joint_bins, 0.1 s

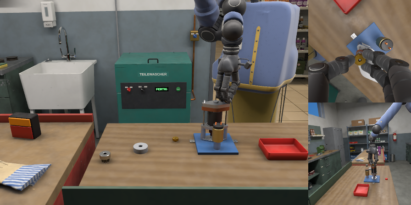R joints 142 -1 -138 114 -29 32 -149, 641 85 205, 0 0 -100, 98 -21 0, 13, tips 0 -21 176, 15 15 177, -15 14 178. Torso joints 673. Base. Camera 1693 437 578, -78 -53 -34, -56 83 -2

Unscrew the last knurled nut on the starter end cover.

127 129 129 128 126 128 129 0 128 122 130 128 132 130 128 133 130 128 128 128 128
